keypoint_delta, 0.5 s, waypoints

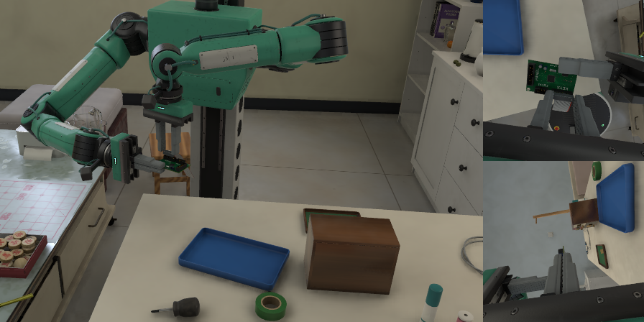R -165 559 1087, 91 -1 -42, 1 100 -1, 1. L -146 525 1126, 1 100 -1, -87 1 49, 29. Camera 717, 2 44 90, 100 -5 0

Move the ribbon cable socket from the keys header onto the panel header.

R500500500499505500499496500 L502495499525500486475501515
